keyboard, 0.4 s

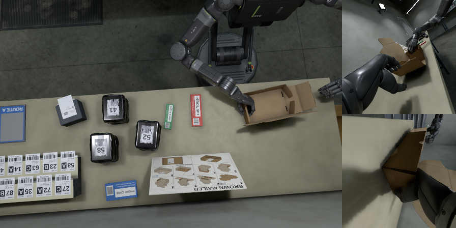R 399 1312 211, 12 66 -74, 99 0 17, 3, tips 17 39 123, 16 57 124, 3 57 124, -12 57 121, -28 56 109. L 797 1247 324, -58 78 -25, 71 63 31, 49, tips 15 -15 125, 21 -79 125, 4 -80 125, -12 -80 121, -28 -82 109. Base. Camera 1339, 0 99 15, 100 0 0

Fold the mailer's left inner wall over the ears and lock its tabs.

R> x3 L> a11 f36 s8 k1 j2
